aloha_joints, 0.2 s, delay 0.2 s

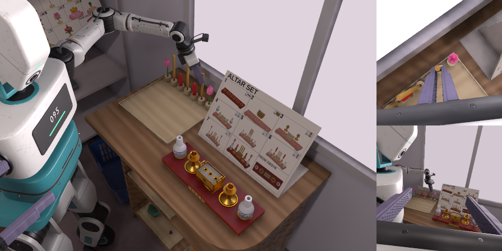R joints 2 47 72 132 -34 89 -8, 221 -259 481, 37 93 -7, 93 -38 -4, 128. L joints 77 85 -78 94 77 -72 35, 476 562 149, 32 15 -94, 42 -91 0, 11. Torso joints 397. Camera 629 -614 1089, -12 68 -72, 98 18 0
[1.345, 1.490, -1.361, 1.640, 1.349, -1.260, 0.611, 0.09, 0.031, 0.825, 1.262, 2.305, -0.598, 1.555, -0.135, 1.00, 0.397]

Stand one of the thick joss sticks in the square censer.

[1.424, 1.479, -1.272, 1.637, 1.368, -1.424, 0.582, 0.07, 0.031, 0.825, 1.261, 2.305, -0.598, 1.555, -0.135, 1.00, 0.397]
